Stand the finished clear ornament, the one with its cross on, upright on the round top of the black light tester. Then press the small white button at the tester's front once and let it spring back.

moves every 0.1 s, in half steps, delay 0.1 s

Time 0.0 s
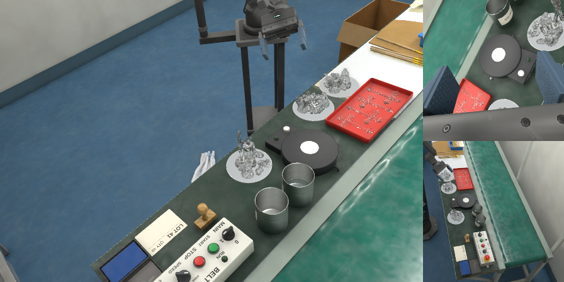C544 R533632466501553415405527516094

hold
R493500495504500502500
R482502487511500506500
R470506479515500510500
R460510472517498512500
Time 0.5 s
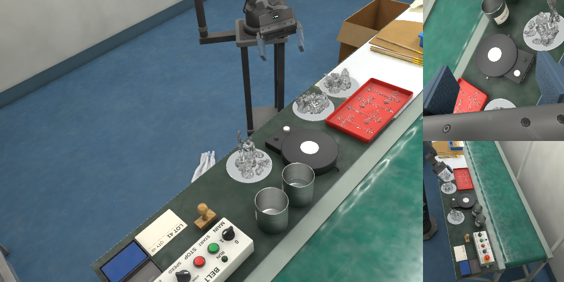C544 R531633464499557418404524518094

R454512469515496510500
R454514469514494509500
R461512473510494507500
R471510481507496505500
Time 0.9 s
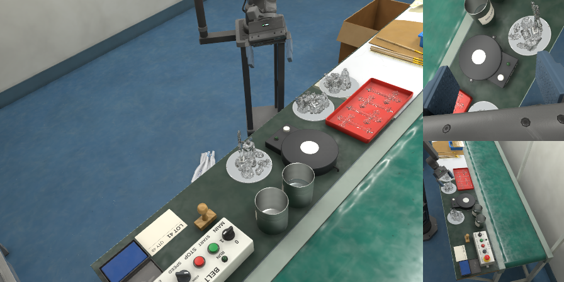C544 R522635458497565424403515517094

R476512489506496503500
R479514492506498503500
R479512486501496504500
R470514476498494504500
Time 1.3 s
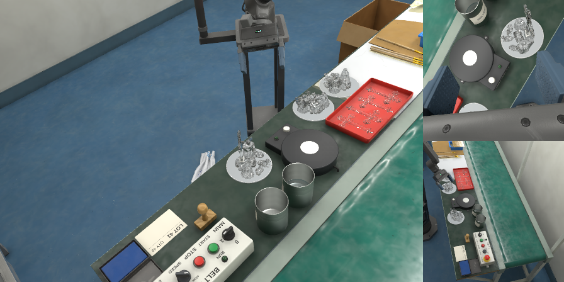C544 R517638455497568427402512515094

R460522472496492504500
R453528470491490505500
R446530463487488509500
R435536454484490512500
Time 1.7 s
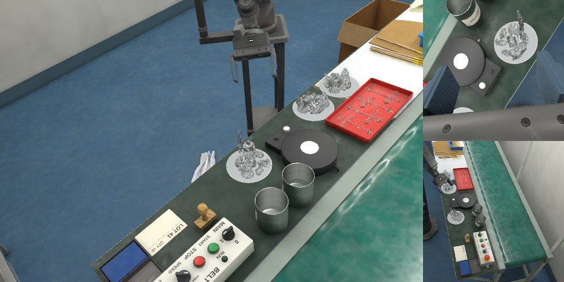C544 R510642451500568427401510510094

R435540457485492514500
R450538470487494512500
R467530479490494510500
R482516489494498505500
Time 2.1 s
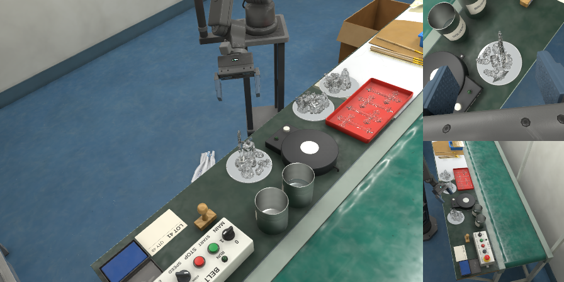C544 R498650443498560420400502504094

hold
R500500500499500501500
hold
hold
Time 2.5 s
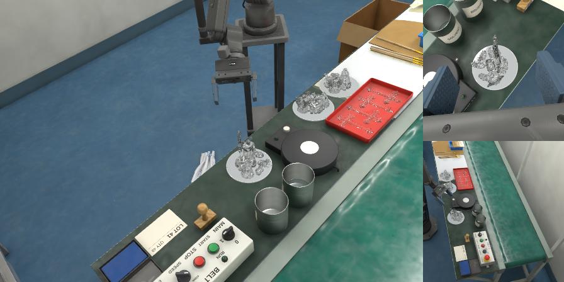C544 R497651442497558419400500503094

hold
R501522486500500500460
R503546470500502500460
R503562459501504499460
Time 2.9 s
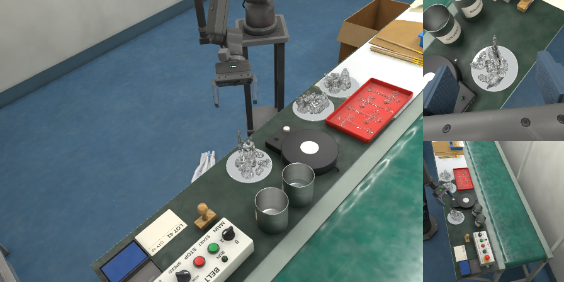C544 R497655440497558419400500503094

R503564456500504500500
R500564453500502500500
R499562455500502500463
R497554459
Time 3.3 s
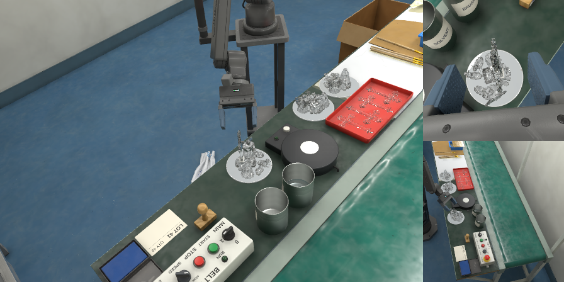C544 R497668431496559419400500506072

R498542466500500500460
R499528476500500500460
R499520484500500500460
R499510490500500500466
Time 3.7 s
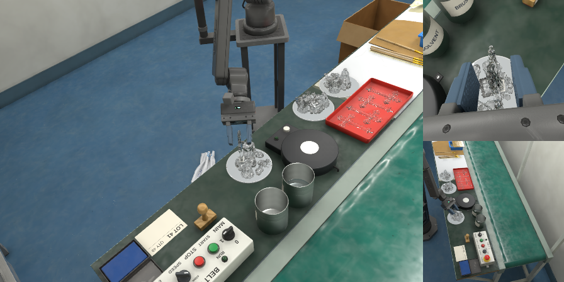C544 R497676424495559419400500506036

hold
R500500500
hold
hold
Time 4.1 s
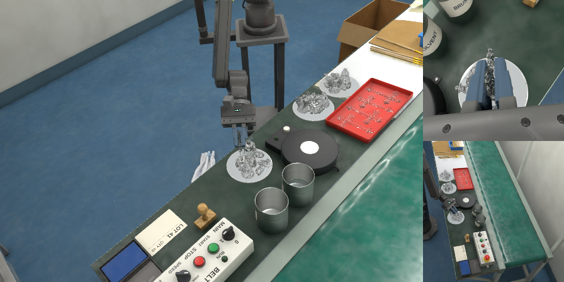C544 R497677423495559419400500506008

R501480501
R504458502500498500500
R523436501499492501500
R548432502500484500500
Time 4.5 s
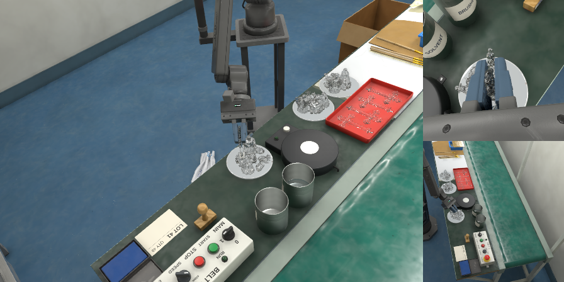C544 R497671424496559419400500505008

R573446503500478500500
R590470503500478500500
R602488507500478500500
R602498507500480500500
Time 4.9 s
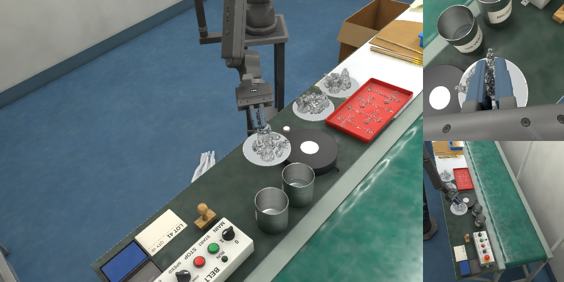C544 R514662424508559420400500490008

R602504507500482500500
R599508506499482499500
R585510506499484499500
R566512504500488500500
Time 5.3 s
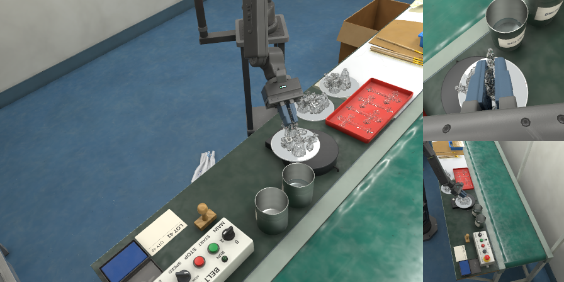C544 R534663426519558421403500477008

R545514502500492500500
R527516502
R513512502500498500500
hold
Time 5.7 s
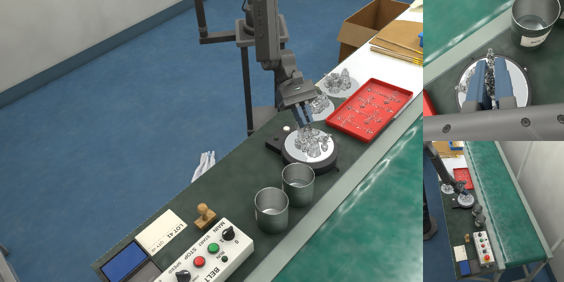C544 R543666426522558422404500472008

hold
hold
R500504500
R500510500
R500510500
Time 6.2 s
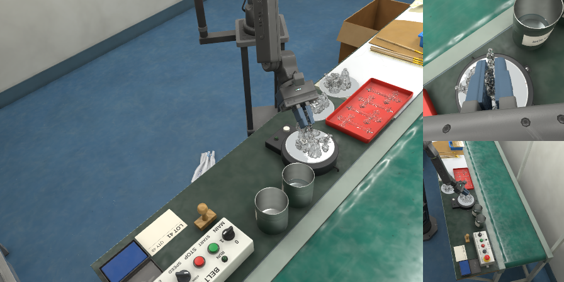C544 R543667426522559422404500472008

R500508500500500500539
hold
hold
hold
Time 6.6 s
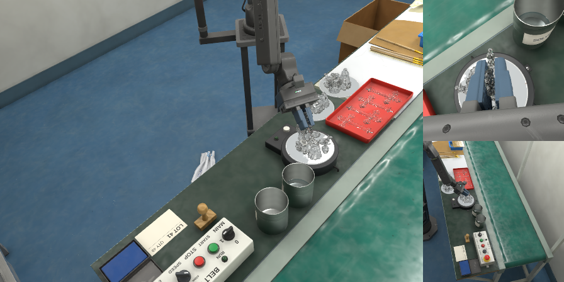C544 R543668426523559422404500472008

hold
hold
hold
hold
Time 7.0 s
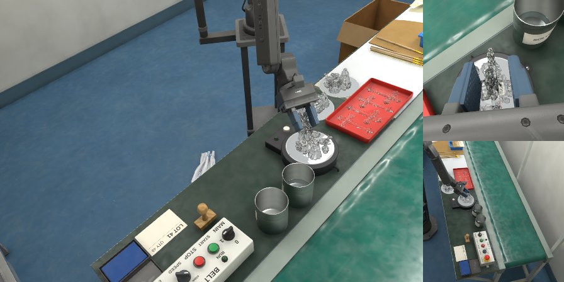C544 R543668426522559422404500472040

hold
hold
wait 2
R492496521
R486492546
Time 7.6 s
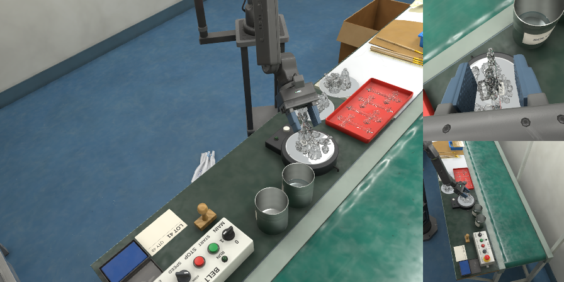C544 R543668427522559422404500472047

R479492569
R476496580500500500460
R473508585504500502460
R472524581507502502460
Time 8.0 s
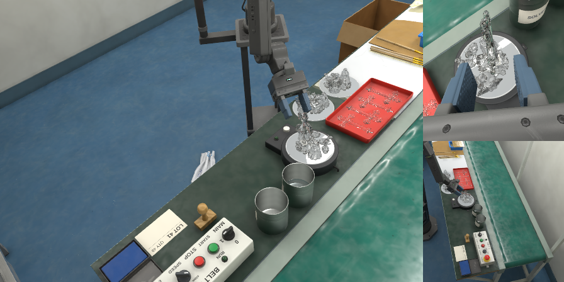C544 R539667441522559422404500472047

R478550559510504502500
R486570535510504502462
R494572514507502502500
R499560499504502502500
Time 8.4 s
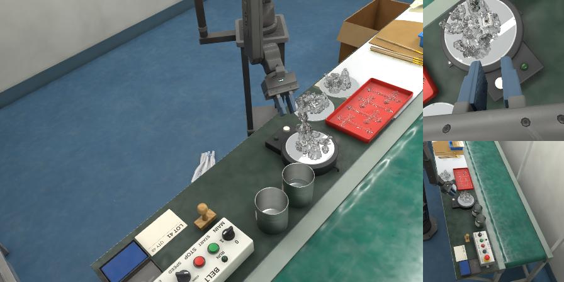C544 R535678452520564426403500474016

R502544490
R502530490
R502516493
hold
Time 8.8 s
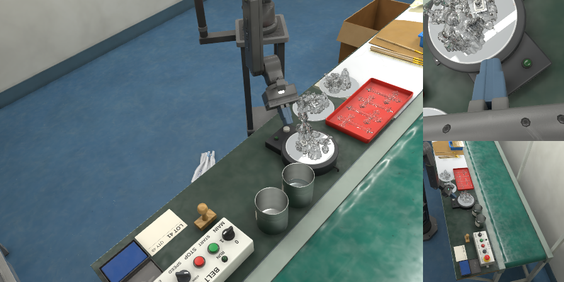C544 R535687451519565426403500475000

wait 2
R500502500
R500508500
R500510500
R500512500
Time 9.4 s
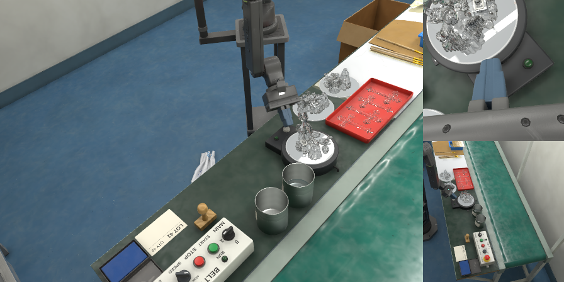C544 R535688451519565426403500475000

R500512500
R500512500
R500512500
R500514500
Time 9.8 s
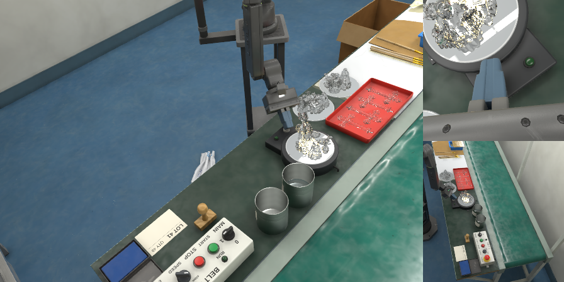C544 R535690451519565426403500475000

R500500500500500500500
hold
hold
hold
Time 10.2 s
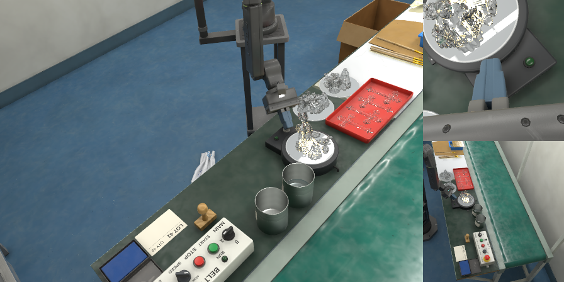C544 R535690451519564426403499475000

hold
hold
R499486501
R498466504500500500540
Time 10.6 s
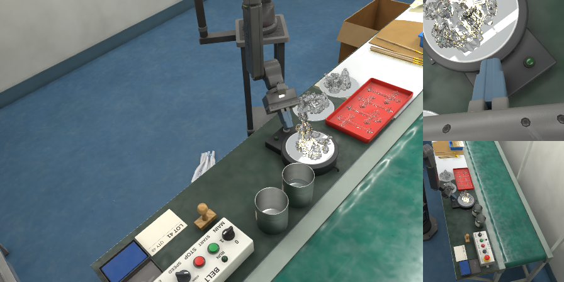C544 R535690451519564426403499475000

R494442511501500501540
R491424517500502503540
R489416521497502503540
R489418521497502503540
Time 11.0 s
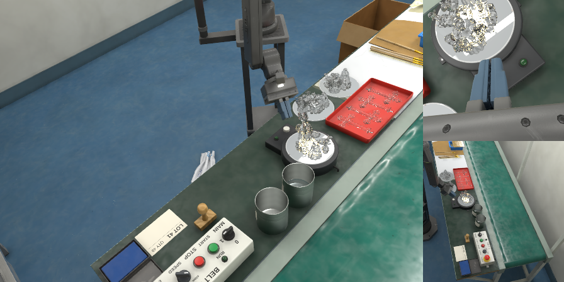C544 R534679453518565426403499475006

R491430517497504503540
R491446511497504503540
R495472507499502501540
R499490501500500500540
